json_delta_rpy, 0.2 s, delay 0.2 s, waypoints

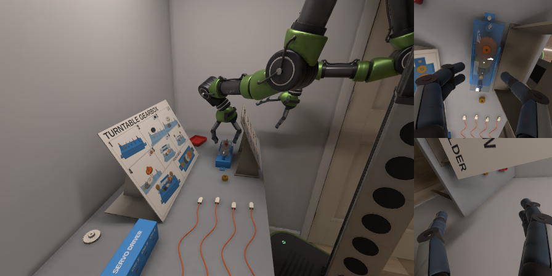R 357 -147 181, 68 19 -71, 68 18 71, 126, tips 0 -75 146, 12 74 147, -12 74 147. L 430 109 102, -1 -1 -100, -84 -54 1, 63, tips 0 41 145, 12 -40 147, -12 -40 146. Base. Camera -22 749 443, 61 -69 -39, -75 -66 1

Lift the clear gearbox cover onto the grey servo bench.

{"right": {"position": {"x": -1.1, "y": 0.3, "z": 0.5}, "rotation": {"roll": 0.0, "pitch": -0.1, "yaw": -0.5}, "thumb": {"thumb_x": 0.0, "thumb_y": 0.1, "thumb_z": 0.0}}, "left": {"position": {"x": 2.6, "y": -8.2, "z": -26.7}, "rotation": {"roll": 0.5, "pitch": -0.2, "yaw": -3.3}, "grip": 0.51, "thumb": {"thumb_x": 0.0, "thumb_y": 0.3, "thumb_z": 0.0}, "index": {"index_x": 0.0, "index_y": -0.1, "index_z": -0.4}, "middle": {"middle_x": 0.0, "middle_y": -0.3, "middle_z": -0.1}}, "base": {"forward": -0.2, "left": 0.1, "turn_left": 0.0}}
